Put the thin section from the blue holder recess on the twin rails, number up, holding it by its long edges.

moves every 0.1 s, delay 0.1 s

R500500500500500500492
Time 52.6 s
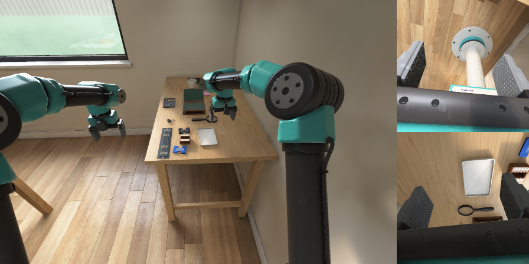C539 R533612418500600500402500481094 L412613386500600500598500519094

R497501500499502501500
R491503501498506501484
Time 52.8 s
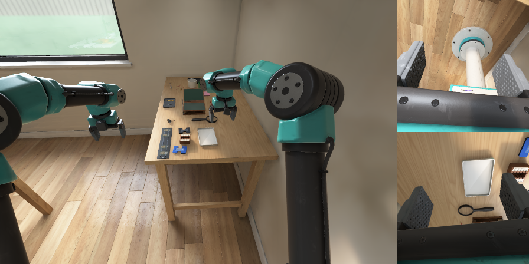C539 R533612418500600500402500481090 L412613386500600500598500519094

R484505501497511502500
R478507501497515503492
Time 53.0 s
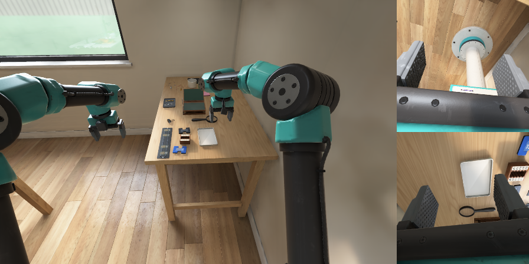C539 R530612419499600498401499487078 L412613386500600500598500519094

R475508502496517504500
R473509502495518504492
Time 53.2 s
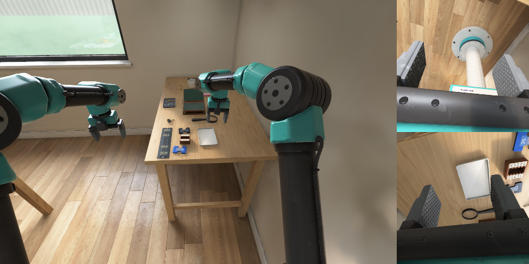C539 R525614419496600496400496500070 L412613386500600500598500519094

R474509502495518504500
R474510502496518504492
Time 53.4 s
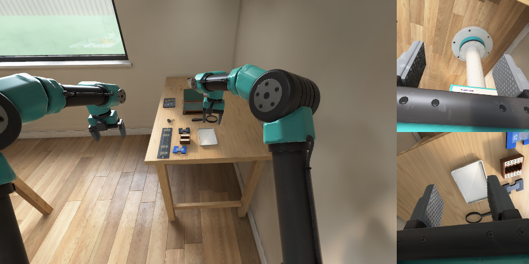C539 R519616419492599493401493514062 L412613386500600500598500519094

R475511503496518505500
R475511502495518505492
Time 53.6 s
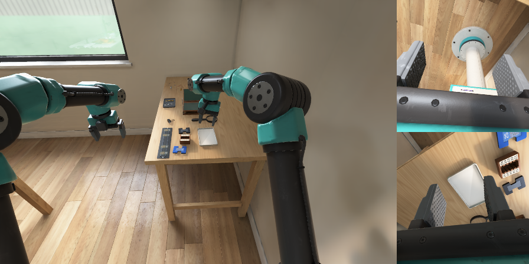C539 R513618420488599491404491527054 L412613386500600500598500519094

R475511502495518504500
R474512502496518504497
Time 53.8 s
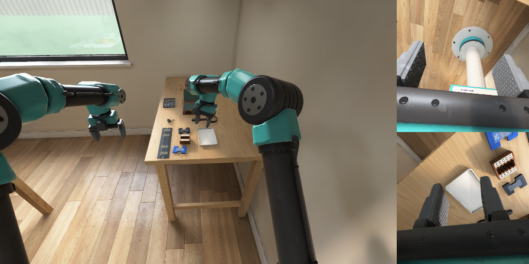C539 R508621420484598489409489540046 L412613386500600500598500519094

R476513502496518504500
R477514502495517504500
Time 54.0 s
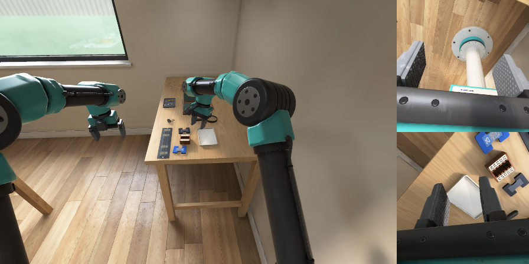C539 R503623421479597489416488553043 L412613386500600500598500519094

R477515503495518505500
R477516503496518505500
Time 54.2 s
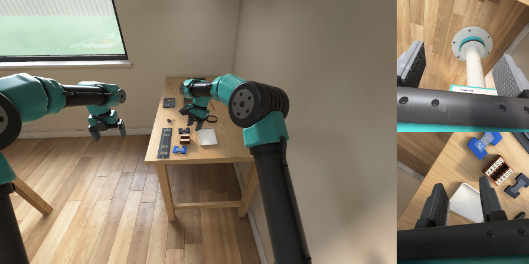C539 R497626421475596488424488564043 L412613386500600500598500519094

R479516502496517504500
R479517502496517504500
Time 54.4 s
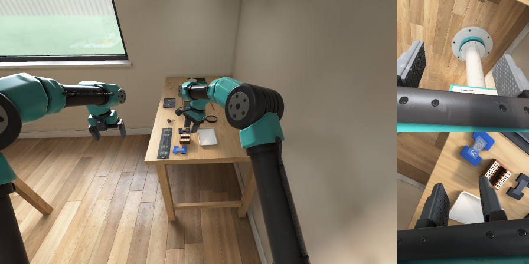C539 R492630422470595489434488574043 L412613386500600500598500519094

R480518503495518504500
R481519502495518504500
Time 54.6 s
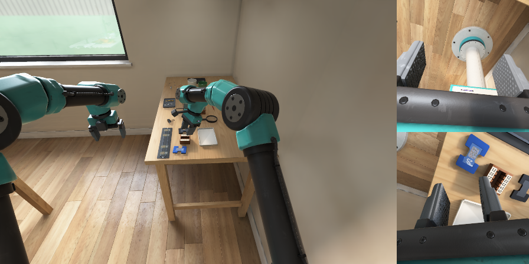C539 R488634422466593490445489582043 L412613386500600500598500519094

R482521502496518504500
R483521502496518504500
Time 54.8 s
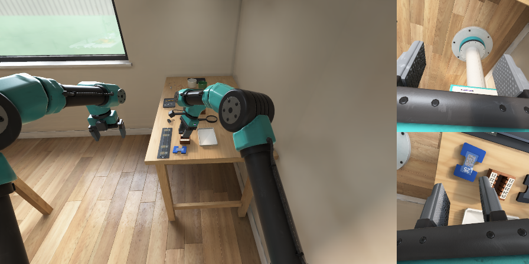C539 R484638423462592491457491590043 L412613386500600500598500519094

R484522502496518505500
R486522502496518505500
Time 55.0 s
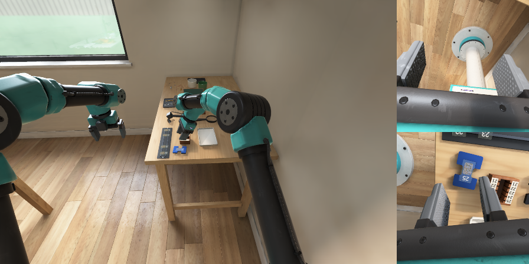C539 R480643423458591494470493595043 L412613386500600500598500519094

R488523502496518504500
R489524502495518504500
